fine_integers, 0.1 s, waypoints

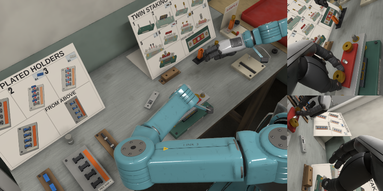R 477 -89 172, 51 18 -84, 32 87 38, 33, tips 15 23 124, 24 71 125, 6 71 125. L 412 128 113, 1 0 -100, -71 70 -1, 3, tips 4 -34 125, 26 -60 126, 7 -44 69. Base. Camera 29 614 1006, 46 -37 -81, -64 -77 -2
47658,-8875,17189,5739,25650,4154,3349,1543,2261,12418,2409,7121,12501,624,7098,12512,41163,12841,11347,-12051,28903,-97,327,390,-3375,12457,2585,-5960,12571,673,-4445,6920,0,0,0

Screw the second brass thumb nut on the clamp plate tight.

47674,-8873,17177,5739,25653,4153,3344,1532,2273,12418,2465,7154,12503,558,7176,12509,41213,12860,11305,-12042,28903,-86,0,779,-4621,12235,2355,-4803,12231,669,-4448,6893,31,-18,-12
